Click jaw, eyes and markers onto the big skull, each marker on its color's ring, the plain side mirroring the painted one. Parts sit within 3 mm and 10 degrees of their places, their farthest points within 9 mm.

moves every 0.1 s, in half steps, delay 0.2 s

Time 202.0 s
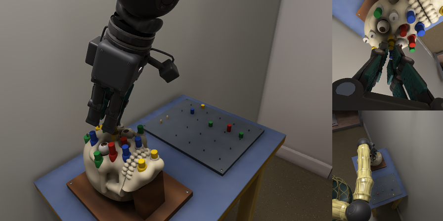C533 R474555334458590510477500403010e600475385

hold
hold
R500508500
R500502500e499504502
R500500500e498504504
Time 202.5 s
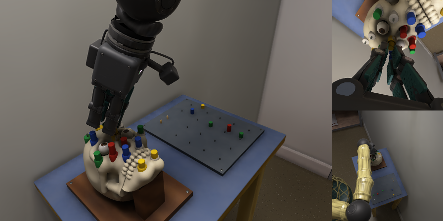C533 R474556334458590510477500403010e600475385

R500500500500500500510e499502502
R500500500500500500506
hold
hold
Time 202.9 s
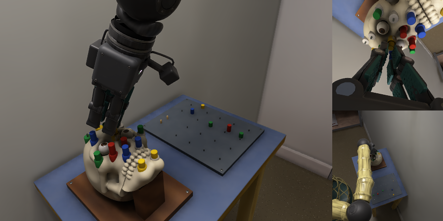C533 R474556334458590510477500403013e600476385

R500498500
R500488500
R502474501
R511458509e524492500
R524452521500500500507e542494503
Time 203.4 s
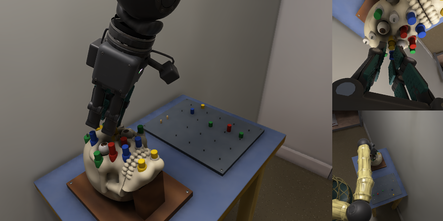C533 R475555335458590510477500403016e601475385

R542466540e561504511
R555488554e576516520
R567514566e585530526
R572532570e590540528
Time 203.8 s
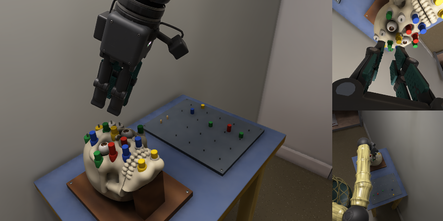C533 R480546339458590510477500403023e610474386

R574546571e589548525
R570552569e586550522
R569558567e582552518
R566562563e579554514
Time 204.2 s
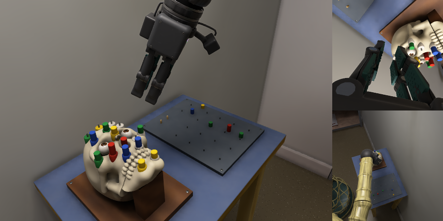C533 R495552354458590509477499403023e630483392

R565564563e578556512
R565566561e575556508
R563568560e572556505
R562568559e570552500
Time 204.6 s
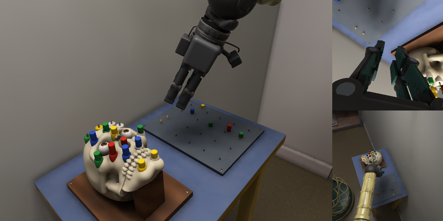C533 R510566369458590509477499403023e648495396

R554564552e557550499
R545556541e549542497
R529542528e531530498
R515526515e515518500
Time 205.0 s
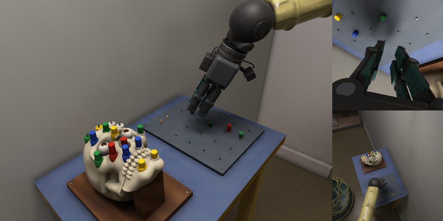C533 R523581382458590509477499403023e664507396

R506512507
R502504501
hold
hold
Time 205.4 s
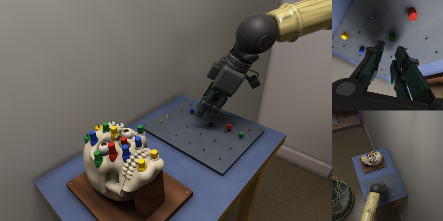C533 R528587386458590509477499403023e668512396

hold
hold
hold
R498498499
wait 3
R499512497
R499524497
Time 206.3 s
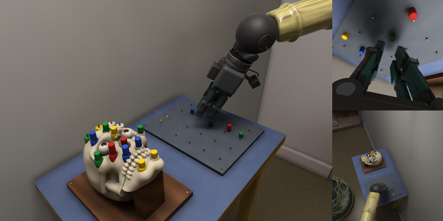C533 R528587386458590510477500403023e668512396

R500526500
R500518500
R500510500
hold
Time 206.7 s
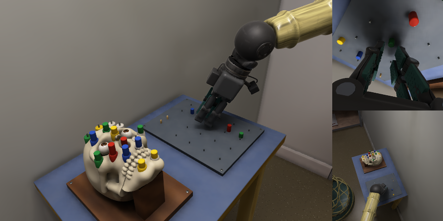C533 R528592386458590509477499403023e668513397

hold
R501500498500500500477
hold
R498500499
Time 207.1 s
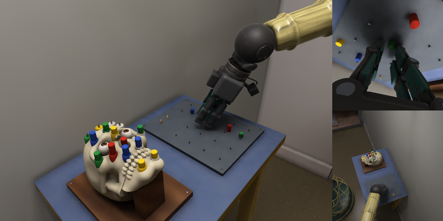C533 R528593386458590509477499403023e667513397

hold
R498498499
R498490499
R495476496
R483458488e487484499
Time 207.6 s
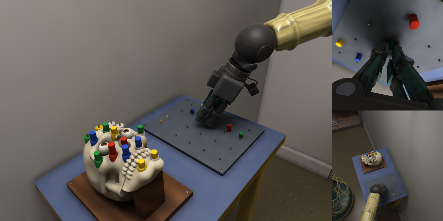C533 R528593386458590509477500403010e667513397

R470446478e473474502
R453438467e451458503
R439436459e431452503
R429438452e422452504
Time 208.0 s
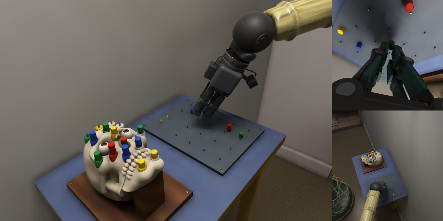C533 R524584384458590509477500403010e665509397

R428444449e418450499
R426446449e415450496
R423448445e414454493
R423454447e413456491
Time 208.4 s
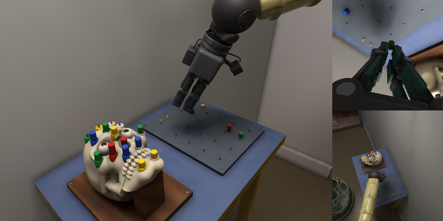C533 R510571374459591510477500403010e648498397

R423456447e412458488
R421458446e409462485
R420460444e408464480
R418466443e407468478
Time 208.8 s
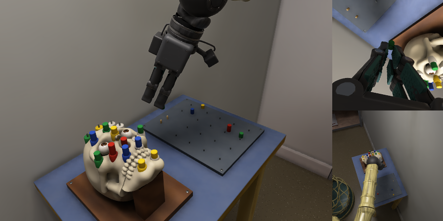C533 R493560362459591510477500403010e629488395

R419470441e406472475
R420480444e408476471
R422488444e410484472
R435504454e424494478
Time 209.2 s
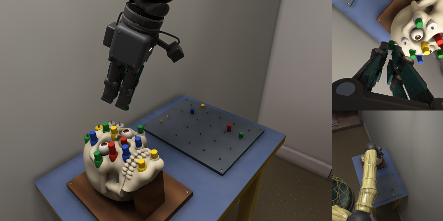C533 R475553350459591510477500403010e608480390

R451520466e442500484
R473526482e464506493
R490522493e485508500
R499512497e495506502
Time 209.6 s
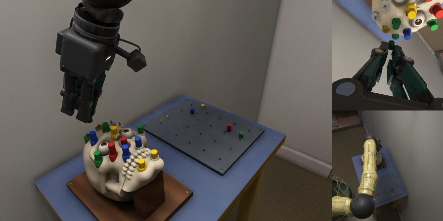C533 R461553339459591510477500403010e591478385

hold
hold
hold
hold
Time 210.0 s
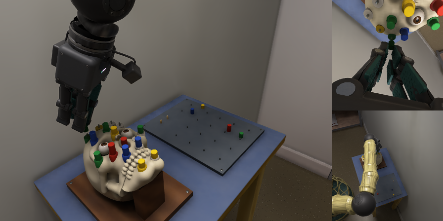C533 R460556338458590509477500403010e589479385

hold
R502500501
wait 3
R498504499
R500508500
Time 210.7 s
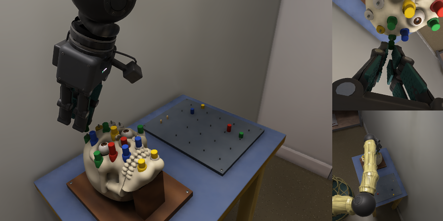C533 R460557339458590509477500403010e589479385

R500512500
R500512500
R498514499
R498518499
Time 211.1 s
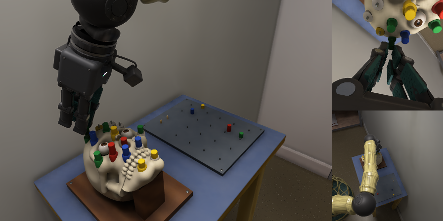C533 R460558339458590509477499403010e589480385

R498520499
R497522501
hold
hold
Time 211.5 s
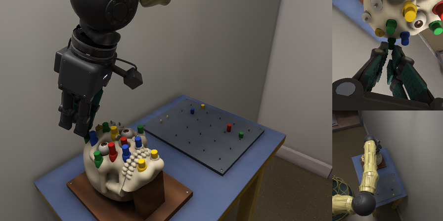C533 R460559339458590510477500403010e588480385

hold
R500508500e498508504
R500502500e501504503
R500500500e500502500
R500500500500500500510
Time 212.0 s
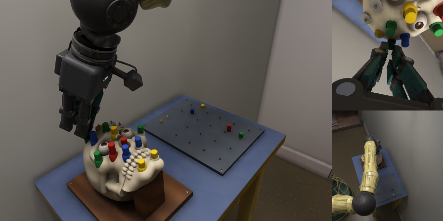C533 R460560339458590510477500403010e588480385

R500500500500500500507
hold
hold
R500498500
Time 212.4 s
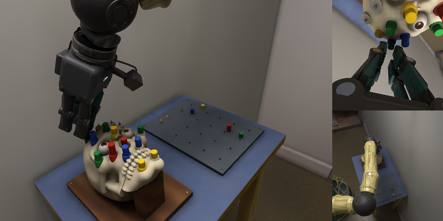C533 R460560339458590509477499403019e588481385

R500490500500502500500
R503478503500504500500
R510462511502510501500e518480495
R522450525502516501506e531474494
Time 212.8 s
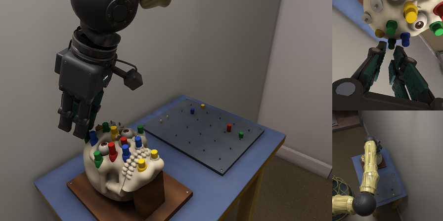C533 R460559339458590510476499403017e588480385

R540458543500520500500e549476497
R556476561498524499500e565486506
R566496574501524498500e572496514
R571510578501524498500e574504516
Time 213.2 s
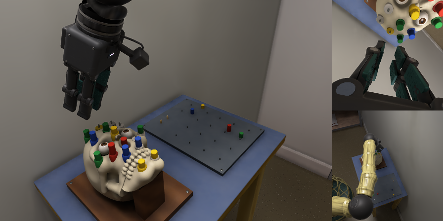C533 R465551344459590515466500406023e596475384

R569522578500524500500e574510516
R569528578500524500500e570512515
R570534576501524498500e566516513
R568538575501524498500e562518513
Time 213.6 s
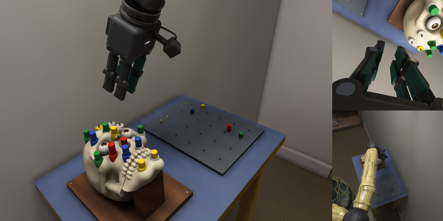C533 R480552361463590521449499414023e612476388

R567542572501524498500e560522513
R567544572501526498500e558522512
R567546572500526500500e556526511
R566546570500524500500e554526510
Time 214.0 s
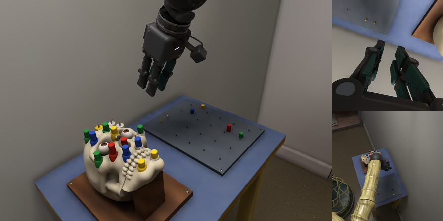C533 R495560378468590528434499424023e627480391

R566548570501524498500e551528509
R566550570501524498500e549528508
R564552569503524499500e546532509
R561552565503524499500e542532509
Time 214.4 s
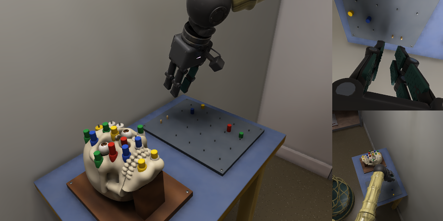C533 R510571394473591533421499438023e639487393

R553548558500524500500
R545542548500522500500
R530530532501516498500
R517520516501512498500
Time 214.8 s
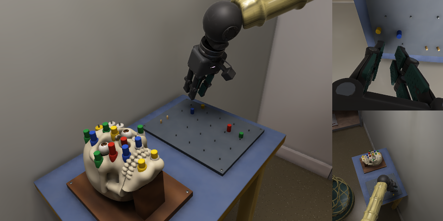C533 R523582408480591537412499453023e649494395

R506510507
R502502501
hold
hold
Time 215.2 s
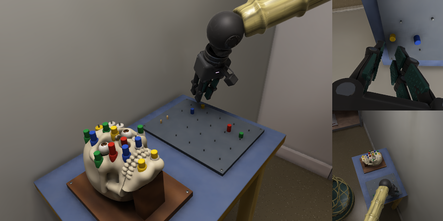C533 R528587413484591539408500462023e650495396

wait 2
R498514499
R496526498e494516508
R498528499
R500522500
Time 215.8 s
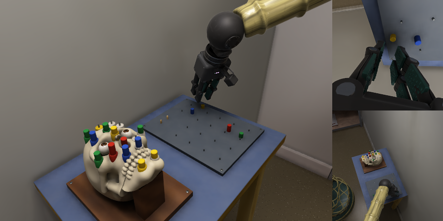C533 R528588413484591539408500462023e650496396

R501512498
hold
hold
R498498499500500500477
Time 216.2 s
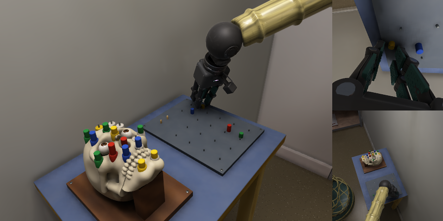C533 R528593413484591539408500462023e649498397

hold
hold
R500500500
R500498500
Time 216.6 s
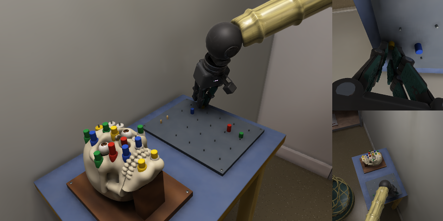C533 R527593413484591539408500462010e648498397

R500490500
R497478497
R486464483
R470456468500502500500e475474493
R454452450500504500500e455468494
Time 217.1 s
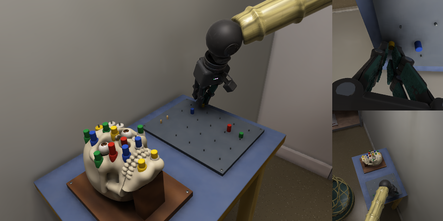C533 R527591413484591539408500462010e649497397

R444448439e440462492
R438450432500502500500e431456488
R434454430500504500500e425458487
R434456430e422462484
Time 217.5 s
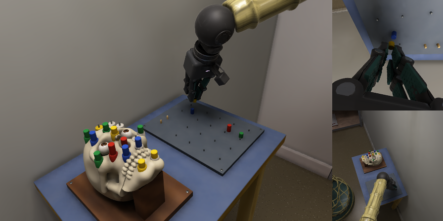C533 R518581403484590540407500463010e640490395

R433458428500502500500e424462480
R434460426500502500500e423464478
R433462428500504500500e421466477
R433464428e420468472
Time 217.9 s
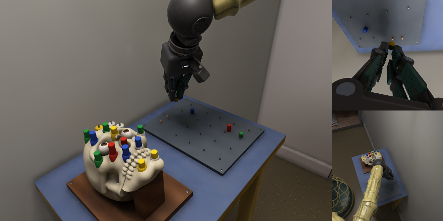C533 R504571388485590540406500466010e623481391

R431466427499502502500e421470470
R433466428e421472466
R432468425500502500500e420474463
R432472425500504500500e419478461
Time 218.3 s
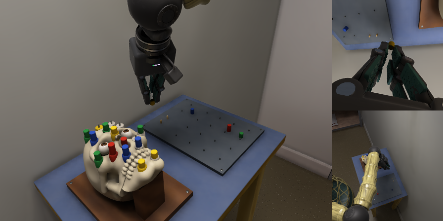C533 R489563371486590541405500468010e605473385

R433474428e422482460
R439480435499502502500e431486464
R449488446499502502500e440492468
R466498462e459498480
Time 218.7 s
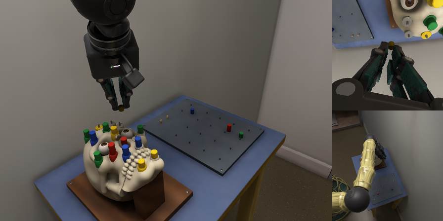C533 R475556355488590541405500470010e587468376

R483506479500500500500
R494506493
R498502499
hold
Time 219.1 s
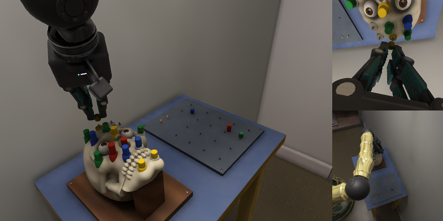C533 R467555346488590541404500471010e577467371

hold
R502504501
R502508501
R502510501
R500512500
